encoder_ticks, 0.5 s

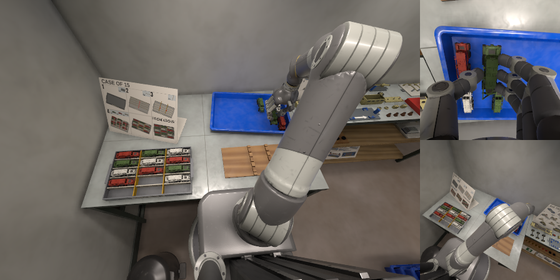R joints 32 33 6 96 -18 61 -124, 573 -257 113, 1 3 -100, 13 99 3, 21, tips 0 -23 175, 30 21 178, 0 21 178, -30 21 178. Torso joints 694. Base. Head -5 57. Camera 10 150 770, 54 -4 -84, -8 -100 0
2415,2424,2121,3136,1838,2739,635,21,0,-23,175,30,21,178,0,21,178,-30,21,178,694,0,0,2048,1995,2701

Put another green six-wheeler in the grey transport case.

2312,2278,2123,3358,1899,2637,904,6,0,-4,168,30,12,174,0,10,175,-30,10,174,694,0,0,2048,1996,2701
